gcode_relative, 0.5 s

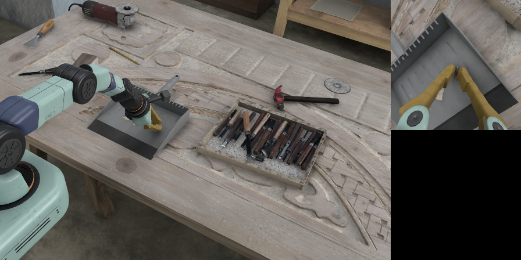R 555 6 680, 51 -14 -85, -75 -56 -36, 6. Camera -173 -496 1488, 65 33 -68, 50 -86 7

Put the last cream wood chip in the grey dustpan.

G91 G1 X-0.3 Y0.1 Z4.4 A0.0 B0.0 C0.0 S26.0
